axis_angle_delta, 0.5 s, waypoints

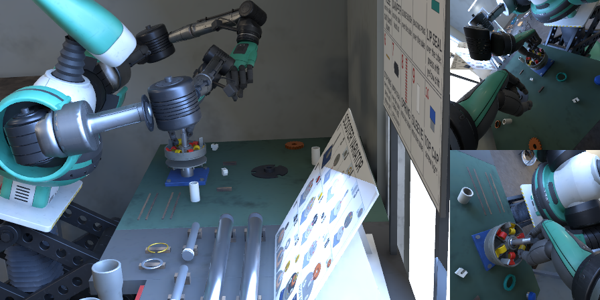R 348 123 99, -15 25 -96, -85 -52 0, 2, tips 16 34 124, 16 57 125, 7 45 62, -11 43 56, -22 42 51. L 490 261 172, 1 0 -100, 34 94 1, 7, tips 15 -31 124, 16 -63 125, 6 -43 74, -10 -41 66, -21 -39 60. Base. Camera 623 -1530 626, -9 94 -32, 99 7 -7

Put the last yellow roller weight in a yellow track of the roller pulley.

right position: 0.0 0.0 -1.0; rotation: -0.91 -0.33 -0.24 0.1; gripper: 0.0; thumb: 0.1 1.1 -0.3; index: 0.2 -1.1 -0.3; middle: 0.0 0.0 0.0; ring: 0.0 0.0 0.0; little: 0.0 0.0 0.0
left position: 0.0 0.0 0.0; gripper: 0.7; thumb: 0.0 0.0 0.0; index: -0.1 0.0 0.0; middle: 0.0 0.0 0.0; ring: -0.1 0.0 -0.1; little: 0.1 0.0 0.0
